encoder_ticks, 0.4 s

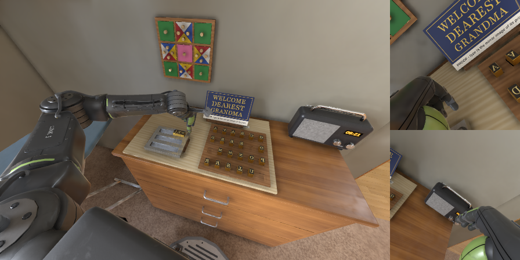R joints 116 67 -75 110 -92 96 -137, 437 -306 352, 0 0 -100, 100 0 0, 96, tips 15 -12 123, 21 106 124, 4 106 125, -13 107 122, -28 104 102. L joints 84 55 -91 110 51 -71 70, 525 237 79, -1 0 -100, -99 -13 1, 16, tips 15 -25 124, 15 -69 126, 7 -42 73, -10 -40 65, -21 -39 59. Torso joints 407. Base. Head 24 45. Camera 97 32 534, 65 28 -71, 40 -92 0
3371,2809,1190,3300,998,3139,484,96,15,-12,123,21,106,124,4,106,125,-13,107,122,-28,104,102,3002,2675,1017,3303,2623,1243,2842,16,15,-25,124,15,-69,126,7,-42,73,-10,-40,65,-21,-39,59,407,0,0,2048,2315,2559

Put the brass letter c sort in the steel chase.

3371,2810,1191,3302,999,3139,484,96,15,-12,123,21,106,124,4,106,125,-13,107,122,-28,104,102,3005,2477,1019,3195,2607,1183,2913,16,15,-25,124,15,-68,126,6,-43,74,-10,-41,66,-21,-39,60,408,0,0,2048,2315,2559
